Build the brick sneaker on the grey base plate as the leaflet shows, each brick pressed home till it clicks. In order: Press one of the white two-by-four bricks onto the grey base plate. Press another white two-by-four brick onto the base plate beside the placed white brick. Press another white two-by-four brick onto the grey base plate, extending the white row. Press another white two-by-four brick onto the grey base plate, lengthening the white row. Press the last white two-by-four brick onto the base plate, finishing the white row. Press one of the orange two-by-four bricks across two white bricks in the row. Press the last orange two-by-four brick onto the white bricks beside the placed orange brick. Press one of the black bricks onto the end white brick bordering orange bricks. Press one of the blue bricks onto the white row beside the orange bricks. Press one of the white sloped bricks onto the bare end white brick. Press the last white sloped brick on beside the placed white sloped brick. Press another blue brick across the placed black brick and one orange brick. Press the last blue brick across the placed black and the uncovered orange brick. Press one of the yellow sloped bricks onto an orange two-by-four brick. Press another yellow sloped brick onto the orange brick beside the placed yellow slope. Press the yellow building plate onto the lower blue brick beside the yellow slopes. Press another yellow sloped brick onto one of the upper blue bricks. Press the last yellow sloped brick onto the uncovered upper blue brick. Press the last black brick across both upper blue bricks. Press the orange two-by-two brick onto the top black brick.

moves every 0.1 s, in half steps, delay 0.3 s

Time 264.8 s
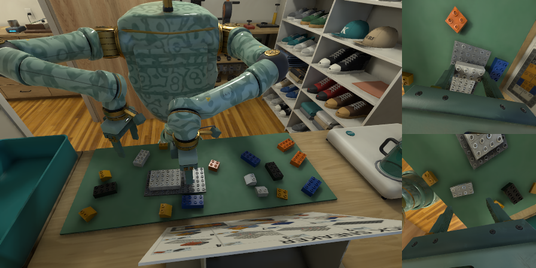C540 R440612363500600500477500403078e370543375 L491620340501600500513500401062e550550380

L500498500
hold
L500500500
L500508500500502500500
L497516499
L496520500
L496520500
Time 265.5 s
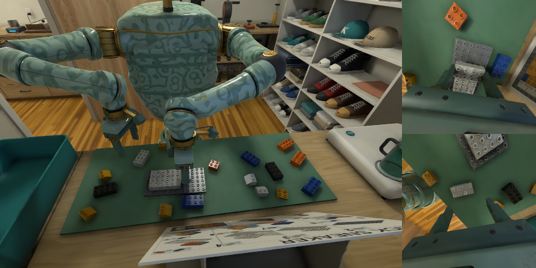C540 R440612363500600500477500403078e370543375 L490620341501600500509500400062e549551380

L498518501
L500514500
L499506503e495496498
L497500503
L498500501
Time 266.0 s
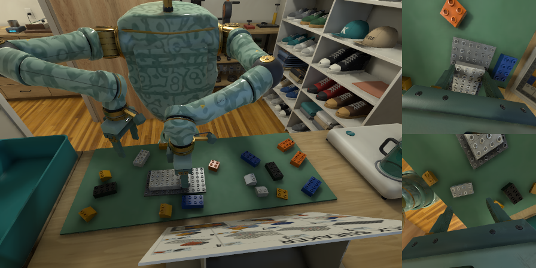C540 R440612363500600500477500403078e370543375 L489625340501600500508500400062e547554380

L501502497
L501514497
L500526500
L500528500
hold
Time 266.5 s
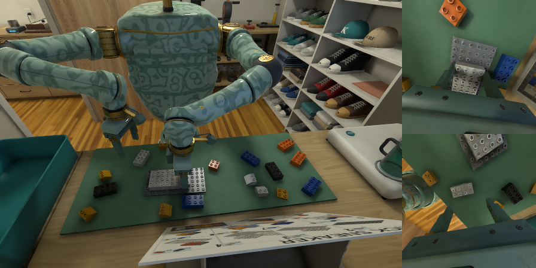C540 R440612363500600500477500403078e370543375 L489626341501600500508500400062e547554380

R499500498 L503510501
L503500501
hold
L501498502
hold
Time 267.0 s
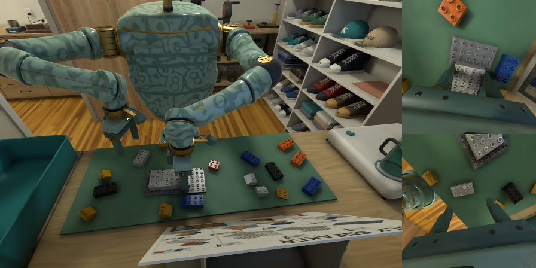C540 R440612363500600500477500403078e370543375 L489627341501600500508500400062e547555380

L500498500
L500498500502500499510
L500498500500500500509
hold
L501500502
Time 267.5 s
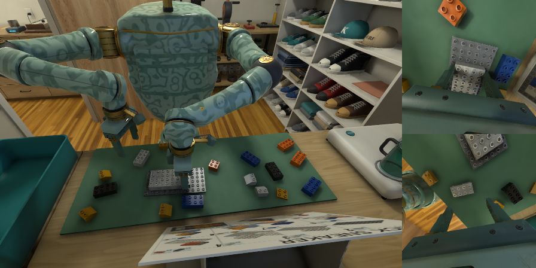C540 R440612363500600500477500403078e370543375 L489627340501600500508500400062e547554380

R503502501 L501498502
R513518506 L501488502
R525534510 L501478502
R532542512 L508470504500498500500
R531538510 L520468508
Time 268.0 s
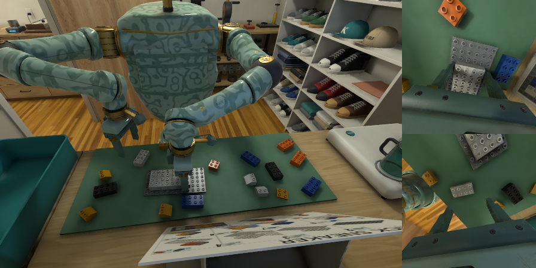C540 R440612363500600500477500403078e370543375 L489626341501600500508500400071e547554380

R520524508 L546476519500494500500
L571490529500488500500
L590498537502486499500
L598500540502486499500
L601500543500484500500
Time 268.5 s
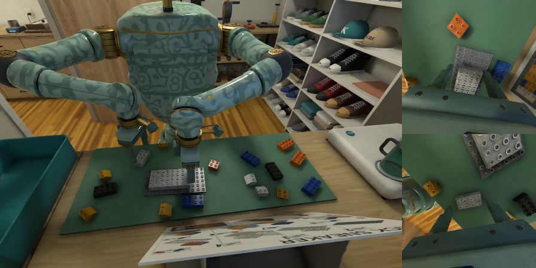C540 R446621365500600500477500403078e377549371 L495620343500600500512500401071e553550381

L601500543500484500500
L601500542502484499500
L601500542502486499500
L601500542502486499500
L601500542500484500500
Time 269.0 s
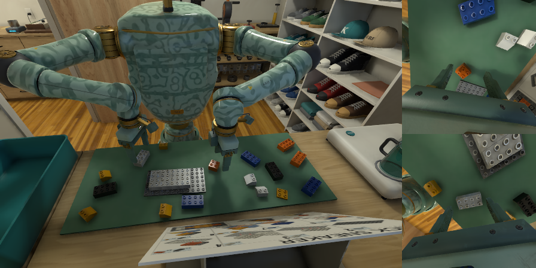C540 R447621365500600500477500403078e377549371 L521620355500600500525499403071e577548393

L601500542500484500500
L601502542502486499500
L598502540502486499500
L598502540500484500500
L600502540500484500500
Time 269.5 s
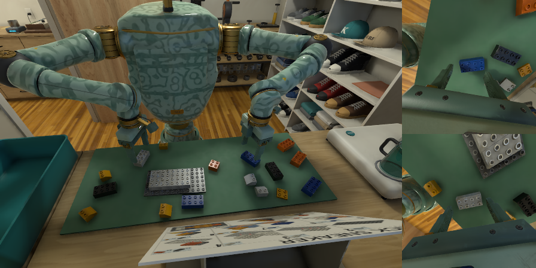C540 R447621365500600500477500403078e377549371 L548620366500600499539500408071e597548414

L598504540499486498500
L593504538501486497500
L585502534502486499500
L560500523500490500500
L532500512
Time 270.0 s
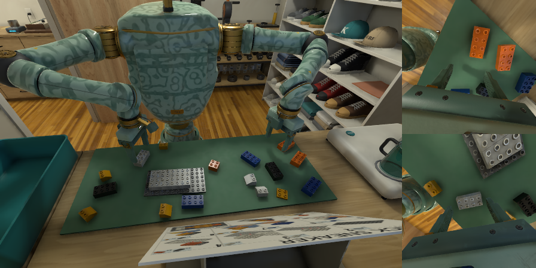C540 R447621365500600500477500403078e377549371 L574621378500600499551500414071e607550438

L512498504
L503498501
hold
hold
R500508500
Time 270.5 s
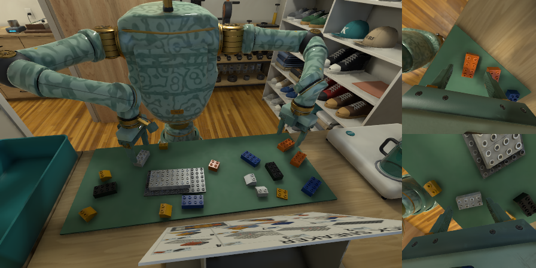C540 R446621365500600500477500403078e377549371 L586621382500600500556500417071e609551449

R497518499
R497526499
R500530500
R501524502
R499516503
hold
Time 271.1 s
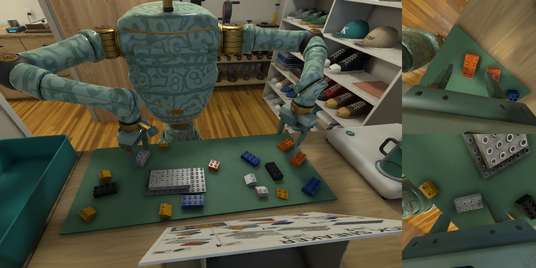C540 R446625365500600500477500403078e377551371 L586621382500600500556500417071e609551449

R500502500
hold
hold
R500498500500500500460
R500498500500500500460
R500498500500500500460
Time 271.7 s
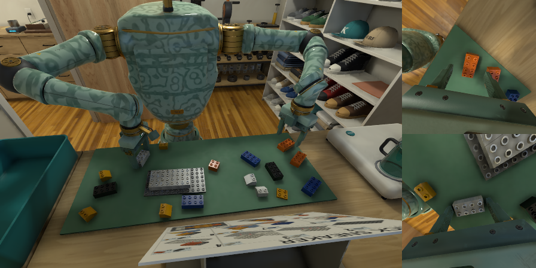C540 R446628365500600500477500403078e377553371 L586621382500600500556500417071e609551449

R499500503500500500490
R501498502500500500490
R508492497500498500490
R518484491500496500500
R540468481500492500500
R562456473498490501500
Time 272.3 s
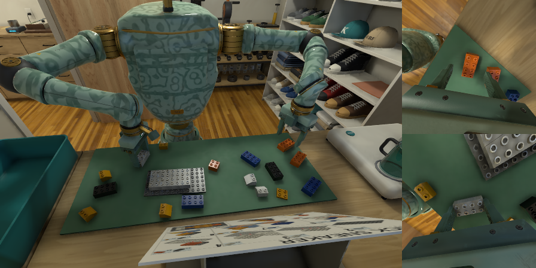C540 R446628365500600500477500403063e377553371 L586621382500600500556500417071e609551449

R579454466498486501500
R586460462499484498500
R589476458499484498500
R591488458499484498500
R594496459499484498500
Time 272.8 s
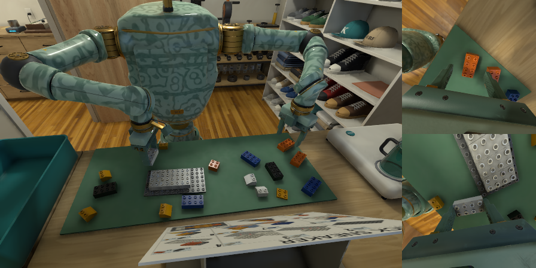C540 R459620360499600500485500401063e390548366 L586621382500600500556500417071e609551449

R594500459499484498500
R588508461497484499500
R576514463497486499500
R552516474497490499500
R527516486498494501500
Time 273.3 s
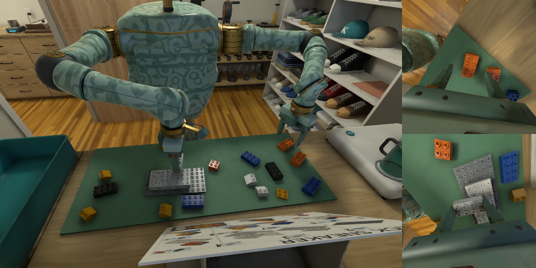C540 R484616349500600501500501400063e415547364 L586621382500600500556500417071e609551449

R509512495
hold
R500500500499500498500
hold
hold
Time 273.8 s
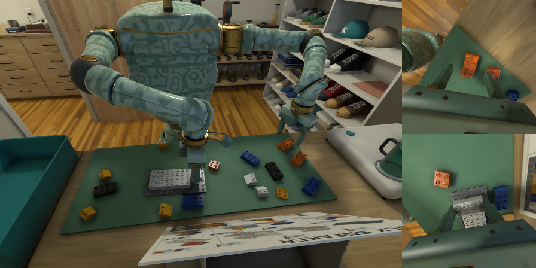C540 R496620343499600500508500400063e430550366 L586621382500600500556500417071e609551449

R497506499503500501500 L503508501500498500474
R495514498503502501500 L504518500
R496520500 L503526501
R496522500 L501530502
R497520499 L501524502
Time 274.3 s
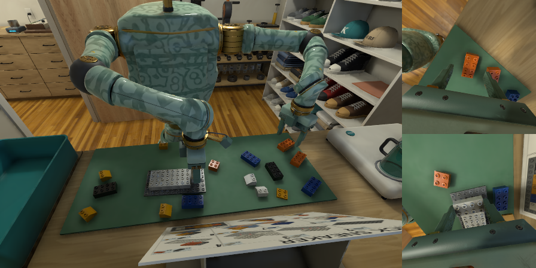C540 R496620343500600500508500400063e430551366 L586621382500600500556500417056e609551449

R499514498 L501516502
R499506503 L500506500
R496500506
R496500501
R499502498
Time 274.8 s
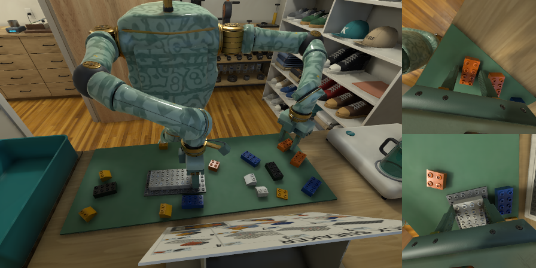C540 R496626342500600501507501400063e430554366 L586628382500600500556500417045e609552448

R501514497
R500528500
R500528500 L500502500
hold
R500512500
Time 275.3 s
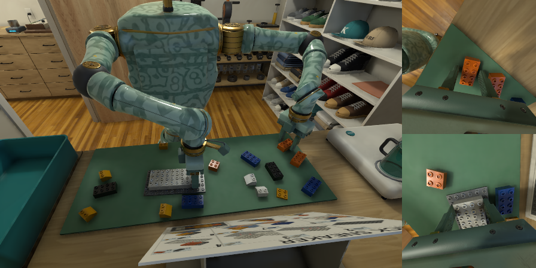C540 R495626342500600501507501400063e430554366 L586628382500600500556500417045e609552448

R500502500
R500500500
hold
hold
hold
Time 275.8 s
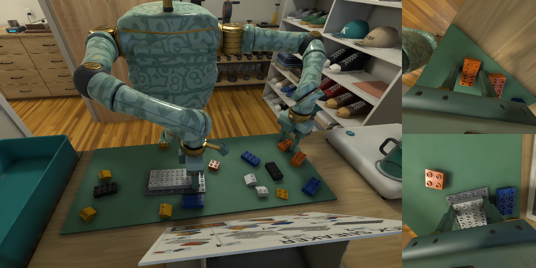C540 R495627342500600500507500400063e429554366 L586629382500600500556500417045e609552448

R500500500500500500515 L500498500500500500460
L500498500500500500460
L500500500500500500469
hold
R499496503 L498498501
R499486503 L491488499500502500500
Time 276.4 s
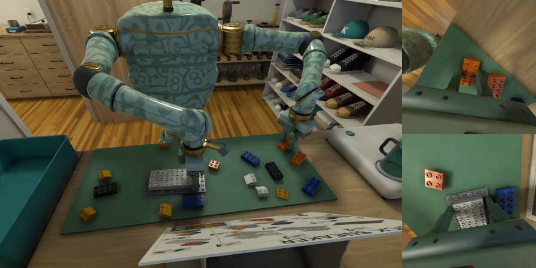C540 R495627342500600500507500400078e430554366 L586628382500600500556500417030e609552448

R496474500500502500500 L479474495500504500500
R484460497500508500500 L455456487500506500500e497484474
R469452497500516500500 L430446479500508500500
R451466495502526499500 L411456473500512500500
R440484493502534499500 L402478470502514499500
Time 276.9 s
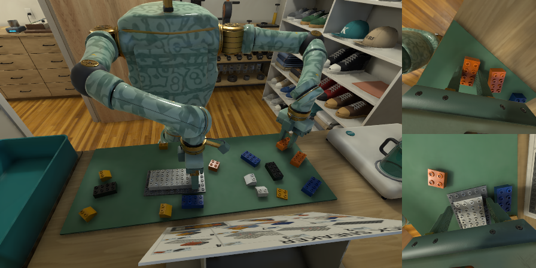C540 R495623342500600500506500400078e429553366 L583625381500600500555500416030e609552447

R433496491500536500500 L398492467500514500500
R433500491500536500500 L398498467500514500500
R431500493501538502500 L399498469500514500500
R431500493501538502500 L399498469500514500500
R431498492500536500500 L398500467499512503500
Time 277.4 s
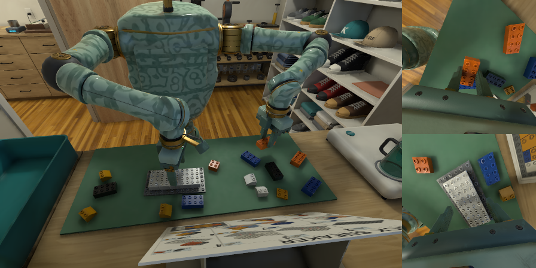C540 R480617340501600500479500402078e415548364 L559617372500600500545500411030e604548429

R433498491500536500500 L398500467499512503500e436490419
R433500493501536502500 L399498469500514500500
R433500493501538502500 L399498469500514500500
R431502493500538500500 L396500468498514501500
R431504493500536500500 L398502467498514501500
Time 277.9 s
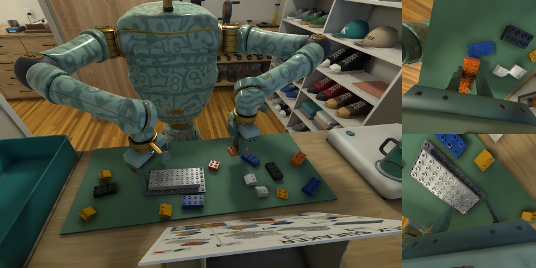C540 R462617337501600500447500415078e398548364 L532617363500600500534500406030e591546406

R431506493500536500500 L398502467499514503500
R433508493501536502500 L398500465499514503500
R433510493501536502500 L400500467498514501500
R433510493500536500500 L400502467498512501500
R435506492500536500500 L403502468498512501500
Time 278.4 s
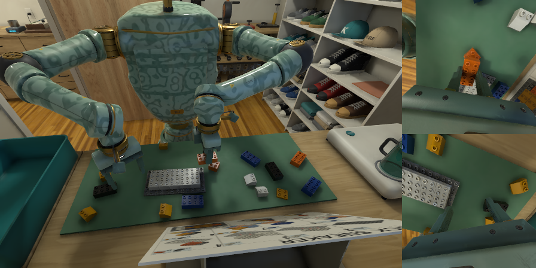C540 R444618335501600500421501439078e383549369 L504618353500600500521500402030e568546388

R442504494498532501500 L414500470498512501500
R460504496499522503500 L441500479498508501500
R480502499501510502500 L470500488498504501500
R494500500500504500500 L490498495
hold
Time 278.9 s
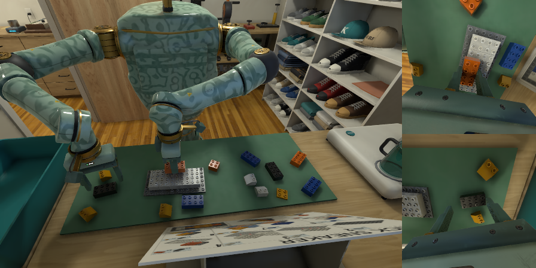C540 R428621333500600500406500466078e371551374 L479618345500600501510501400030e543549379

R501498502500500500500
hold
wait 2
L502500499
L504500499
hold
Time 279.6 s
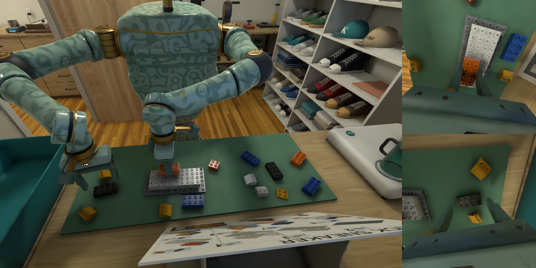C540 R426621332500600500405500469078e370551375 L477618343500600500509500400030e538550378

hold
hold
L497504503
L495510504501502502500
L495512504
L497512503
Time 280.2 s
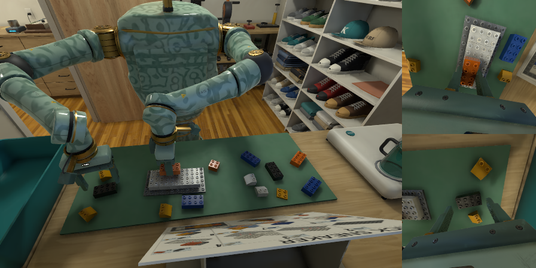C540 R426621332500600500405500469078e370551375 L477618343500600500509500400030e539550378

L501506502
L504500499
L503500501
L500502504
L500514504
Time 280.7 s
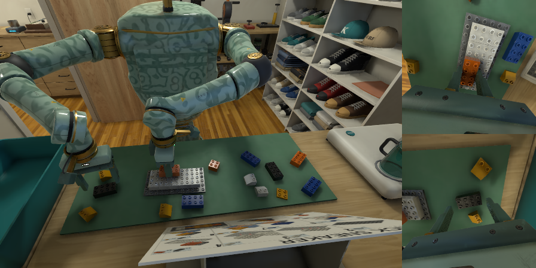C540 R426621332500600500405500469078e370551375 L476621344499600500508500400030e538552378

L499526503
L501528502
hold
L499512503
R499500498 L499502503
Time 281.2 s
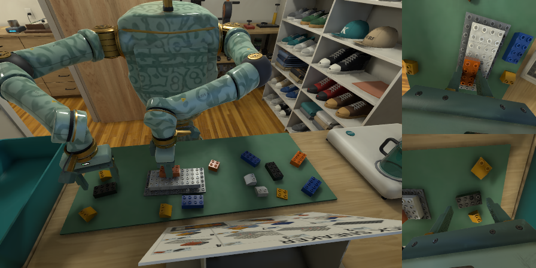C540 R426620333500600500405500469078e370551375 L476622344499600499508499400030e539552378

L499500503
hold
hold
hold
L501498502502500499540
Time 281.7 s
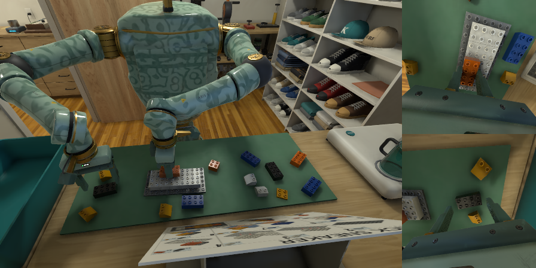C540 R426621332500600500405500469078e370551375 L476622344499600500508500400030e539553378

L501498502502500499540
L500498500500500500532
hold
L501498502
L510494503500502500500
L523490504500504500500
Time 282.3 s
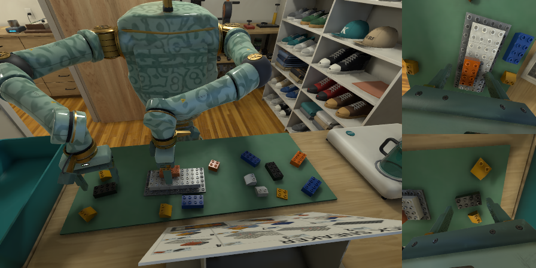C540 R426621332500600500405500469078e370551375 L476622344500600500508500400077e538552378

L550490509500510500500
L578492514500516500500
L597496515500520500500
L604498517502522499500
L606500516502524499500
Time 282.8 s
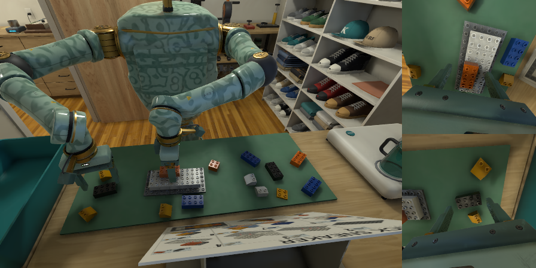C540 R426621332500600500405500469078e370551375 L482620345500600500505500400077e544551379

L604500517500522500500
L606500516500522500500
L607500518502522499500
L607500518501522497500
L606500516499522498500
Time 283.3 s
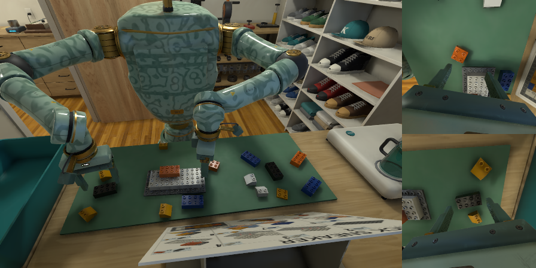C540 R426621332500600500405500469078e370551375 L509620349499600500485500401077e569552388

L604498515500522500500
L604500517500522500500
L604500517500522500500e554496565
L604500517499522498500
L604500515499522498500
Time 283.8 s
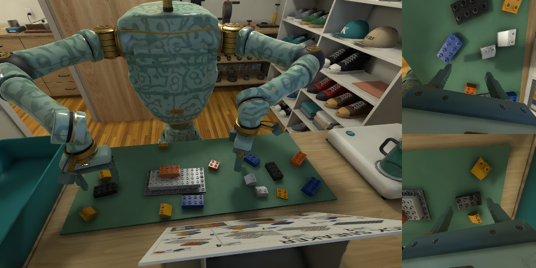C540 R426621332500600500405500469078e370551375 L537620354499600500465500407077e589554404

L604502515500522500500
L606504514500522500500
L604502515499522498500
L600502516499522498500
L590500513499520498500
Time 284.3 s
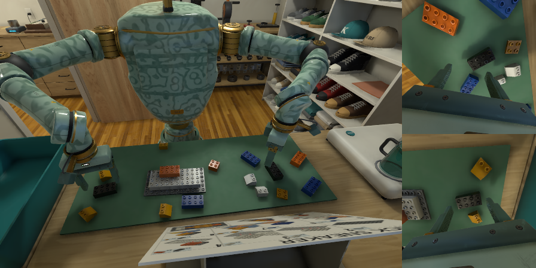C540 R426621332500600500405500469078e370551375 L566620359499600500446499416077e601554422

L563500509500512500500
L534500505500506500500
L514500503
hold
hold
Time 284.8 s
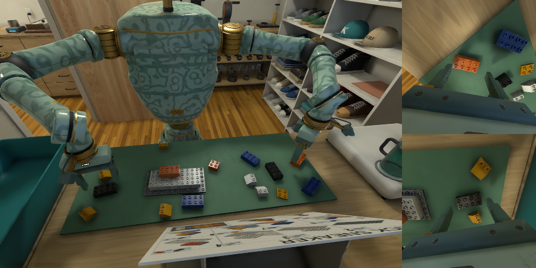C540 R426621332500600500405500469078e370551375 L590621363499600500432499426077e606555433

hold
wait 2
L496500500
hold
hold
L501498502
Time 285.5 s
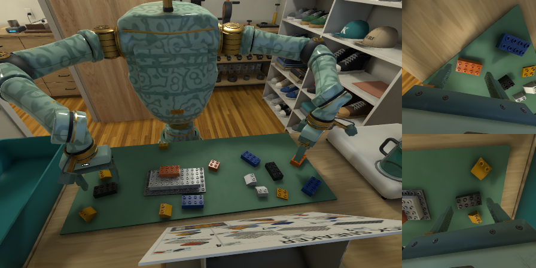C540 R426621332500600500405500469078e370551375 L591621364500600500432500427077e606555434

hold
L501500502
L501508502
L501516504
L501524504
L501530502
L498526501
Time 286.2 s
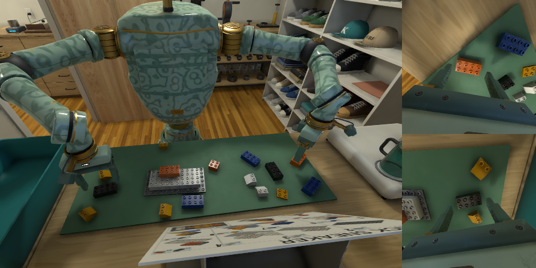C540 R426621332500600500405500469078e370551375 L591622364500600500432500427077e606555434

L498516501
L501506502499502498500
hold
L500498500500500500500
hold
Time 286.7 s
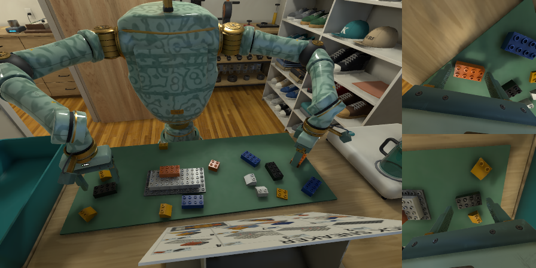C540 R426621332500600500405500469078e370551375 L591628364500600500432500427077e605557433

hold
L501500502500500500460
L499500503500500500460
L499500503500500500460
L500498500500500500490
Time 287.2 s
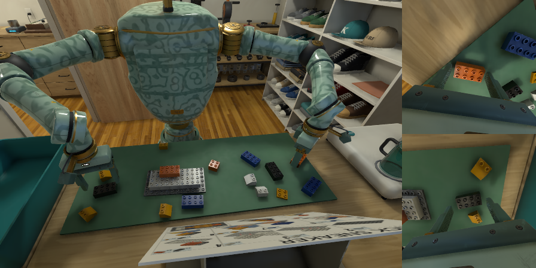C540 R426621332500600500405500469078e370551375 L591628364500600500431500427077e605557433

L498496501500500500490
L490488497500502500490
L477474496500504500500
L454452491500508500500
L431436487500512500500e491474471
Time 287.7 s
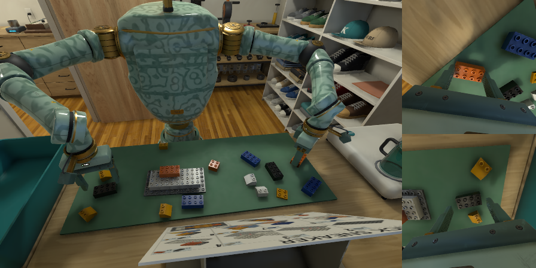C540 R426621332500600500405500469078e370551375 L591628364500600500431500428062e605557433

L415436483500516500500e485474459
L407446479500518500500
L401468479500518500500
L394488480500520500500
L393496476500520500500
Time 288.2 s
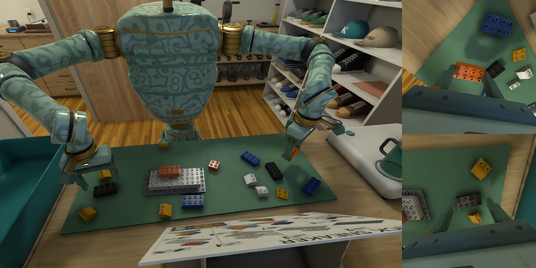C540 R426621332500600500405500469078e370551375 L577616361500600500425500434062e604553428

L393498476501520502500
L392500478501520502500
L392500478500520500500
L391500476500520500500
L393498476498520501500
